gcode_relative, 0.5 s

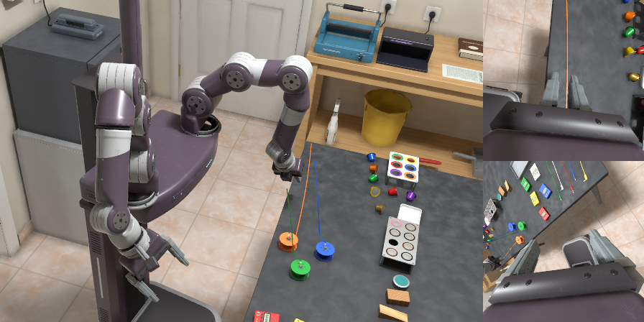R 289 -398 1107, 43 27 -86, -24 -88 -40, 94. L 351 350 900, 15 56 -81, 97 7 23, 21. Base. Camera 723 -1111 2082, -29 74 -60, 90 42 8

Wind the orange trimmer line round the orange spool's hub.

T1 G91 G1 X-0.1 Y0.8 Z0.3
T2 G91 G1 X11.8 Y105.3 Z-7.4 A-0.9 B0.0 C4.8 S21.0
